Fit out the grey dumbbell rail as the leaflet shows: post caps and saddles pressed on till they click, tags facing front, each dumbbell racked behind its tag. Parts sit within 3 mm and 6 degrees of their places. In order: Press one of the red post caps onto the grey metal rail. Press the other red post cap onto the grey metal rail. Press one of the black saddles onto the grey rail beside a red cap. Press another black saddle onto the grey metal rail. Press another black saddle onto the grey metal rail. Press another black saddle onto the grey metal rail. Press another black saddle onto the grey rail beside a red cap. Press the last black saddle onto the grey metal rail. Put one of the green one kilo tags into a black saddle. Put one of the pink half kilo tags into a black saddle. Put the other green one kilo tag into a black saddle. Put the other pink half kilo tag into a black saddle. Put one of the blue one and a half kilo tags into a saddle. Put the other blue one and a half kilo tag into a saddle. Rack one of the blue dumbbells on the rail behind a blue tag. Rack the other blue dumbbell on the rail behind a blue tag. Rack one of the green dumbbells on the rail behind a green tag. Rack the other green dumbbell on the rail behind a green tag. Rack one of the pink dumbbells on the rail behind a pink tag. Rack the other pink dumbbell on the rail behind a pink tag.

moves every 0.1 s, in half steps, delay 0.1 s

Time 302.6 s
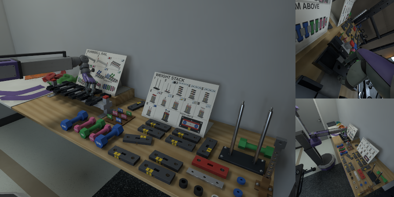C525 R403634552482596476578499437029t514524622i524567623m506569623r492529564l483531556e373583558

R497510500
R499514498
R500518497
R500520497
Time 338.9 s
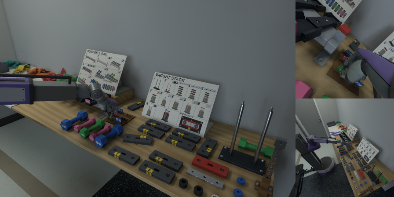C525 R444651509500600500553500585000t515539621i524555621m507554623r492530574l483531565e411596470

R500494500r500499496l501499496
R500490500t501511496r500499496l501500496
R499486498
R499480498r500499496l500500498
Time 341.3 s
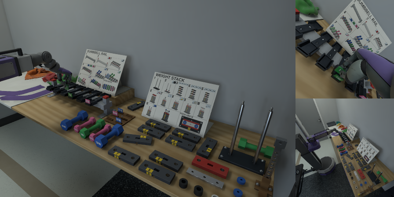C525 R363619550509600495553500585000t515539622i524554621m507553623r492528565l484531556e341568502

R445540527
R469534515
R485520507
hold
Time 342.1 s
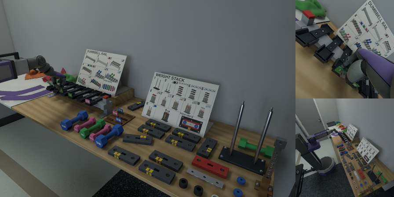C525 R353627555509599495552500585000t515539622i524554621m507553623r492528565l484531556e330575508

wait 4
R505500503501496502500
R509502505503492503500
R508504504
R504504499
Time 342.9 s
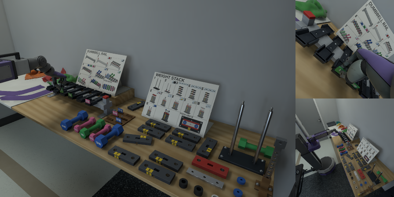C525 R353627556508600495550500587000t515539622i524554621m507553623r492528565l484531556e331576508

R502504499
R503504500
R503504500
R504504499
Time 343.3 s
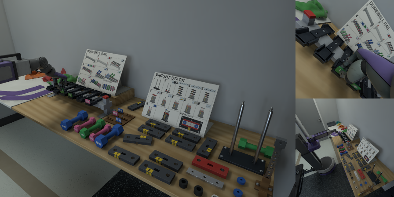C525 R354628556508600496549500587000t515539622i524554621m507553623r492528565l484531556e332577508

R504504499
R504504499
R500502500501498502500
R497502500503498503500
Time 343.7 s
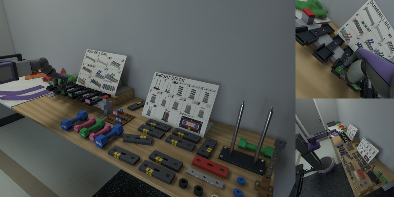C525 R355629556508600496549500587000t515539622i524554621m507553623r492528565l484531556e333578508

R497506497505500506500
R503510495506500511500
R506512495507500512500
R506510495506500511500
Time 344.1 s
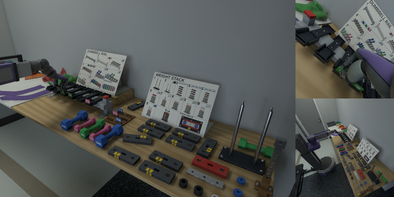C525 R354631556504600499548499588000t515539622i524554621m507553623r492528565l484531556e334579507

hold
hold
hold
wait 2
R500502500t501506498i500498500m499497499
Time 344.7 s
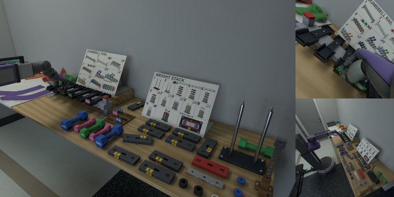C525 R355632556499600501548499588000t515539622i524554621m507553623r492528565l484531556e336580506

Rt499500500i500499500m500499500r500500499
R500504497t500499500i500501500m500501500r500500499
Rr499500500
Rt500500499i500502501m500502500r499500500
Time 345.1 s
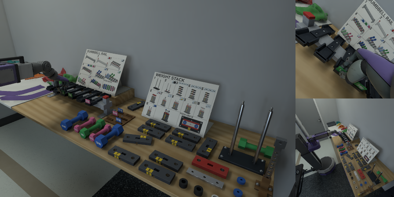C525 R355633556499600501548499588002t515537622i524555621m507554623r492528565l484531556e336580506

R502498499t500499500r500500499
Rt500495500i500505501m500505500r501500500l500500501
Rt500492500i500508501m500509499r500500503l499500505
Rt500494500m500508500r500502509l500499507
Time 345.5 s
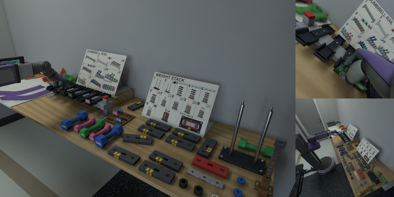C525 R355633556499600501548499588008t515534622i524558622m507557623r492528566l483531557e336581506

Rt500498500r499502508l499501507
R499492498m499502500l500501505
R499482498r499502504l499502507
R507466496r500501504l500501506
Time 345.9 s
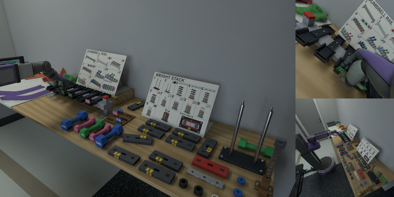C525 R355632556499600501548499588018t515531622i524564623m507564623r491530574l482531565e336580506

R518450493r500501503l500501502
R537446485l500501502
R556454477500502500500l500501502
R583472469
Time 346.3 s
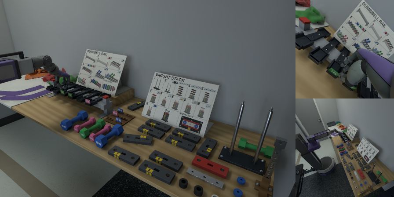C525 R360623554499600501548499587018t515531622i524564623m506564623r491531578l482532569e339573505

R605486461500502500500
R620496454500502500500l500500501
R624500453
R629500452499502498500
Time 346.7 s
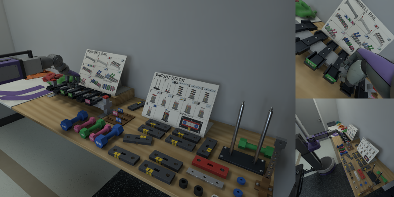C525 R381620546499600501550500587018t515531622i524564623m506564623r491531579l482533570e355570499

R629498452499504498500
R627498450
R626498452
R629498452500502497500
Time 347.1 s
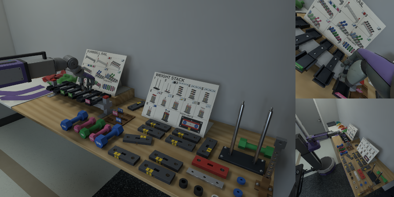C525 R407621537499600501551500586018t515531622i524564623m506564623r491531579l482532570e377570493

R629498452500504497500
R624500453
R623502454499504498500
R610514457
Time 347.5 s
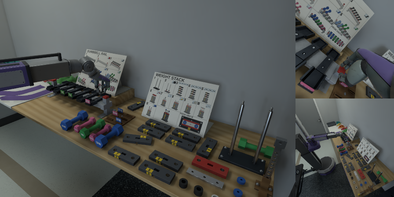C525 R433621528499600501552500585018t515531622i524564623m506564623r491531579l482532570e399571486

R590530465
R562552475
R541570484
R521580491
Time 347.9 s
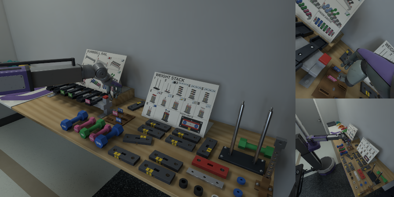C525 R450629521499600500553500585018t515531622i524564623m506564623r491531579l482532570e416576482

R507576496
R500558497
R499540498
R499520498
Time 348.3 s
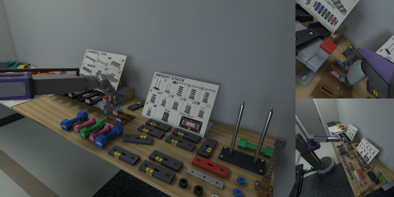C525 R451643521500600500553500585018t515531622i524564623m506564623r491531579l482532570e419589481

hold
hold
hold
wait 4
R496504495500502500500t500503500i500495499m500497500
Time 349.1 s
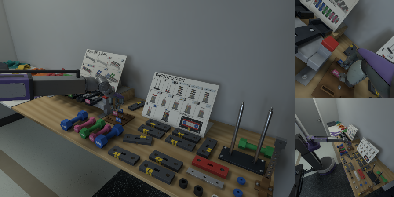C525 R451645521500600500553500585018t515531622i524564623m506564623r491531579l482532570e419591481

R496512493t500505500i500494499m500496500
R496520493
R497524497499500498500t500504500m500496500
R499524498t500503500i500496499m500496500
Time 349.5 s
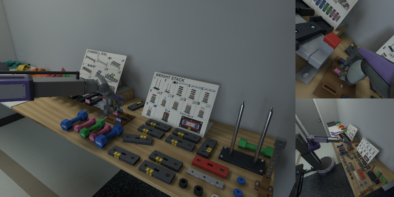C525 R451648520500600500554500584009t515535622i524558622m506561623r491531579l482532570e418593480

R499518498t500504500i500496499m500496500
R499508498t500504500i500496499m500496500
Rt500504500i500496499m500496500
R500498500t500499500i499500500m500496500
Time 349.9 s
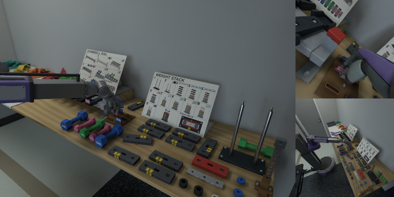C525 R451651520501600500554500584002t515538622i524555621m506556623r491531579l482532570e418596480

Rt500502499i500499500m500500499
Rt501508497i499497499m500499499r500500498l501500499
Rt501513495i499495498m500497498r500499496l501499496
Rt501513495i498494498m500495498
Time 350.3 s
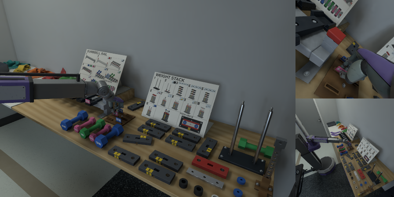C525 R451651520501600500554500584001t515539622i524554621m506555622r491531578l482532570e418596481

Rr500499496l501499496
Ri499493498r500499496l501499496
R499496498r500499496
R499492498r500499496l501500496
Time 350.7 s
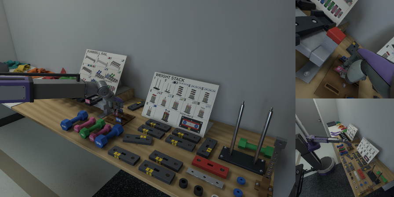C525 R451651520501600500554500584000t515540622i524554621m507555622r491530573l483531564e418596481

R499484498r500499496l501500496
R500478500
R499476498t502512495r500499496l500500497
R499476498
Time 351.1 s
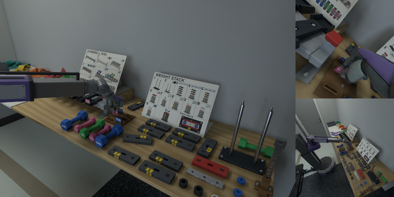C525 R451648520501600500554500584000t515539622i524553621m507555623r492529570l484531560e418594481

R499466498i498495498m499495497r500500496l500500498
R500448500
R499428498r500500496
R499414498
